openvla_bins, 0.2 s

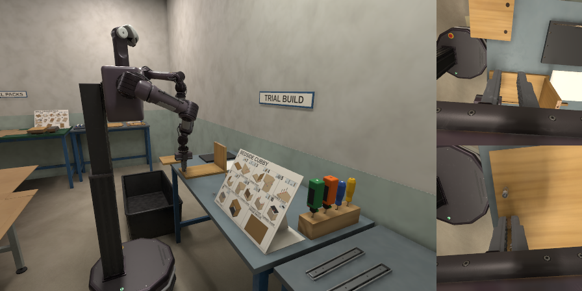R -231 162 1503, 0 97 24, 91 -10 40, 6. L -274 -220 1672, 0 97 24, 91 -10 40, 22. Base. Camera 556, 0 -97 -24

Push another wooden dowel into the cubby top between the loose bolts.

128 128 128 128 128 128 1 128 128 128 128 128 128 52 128 128 128
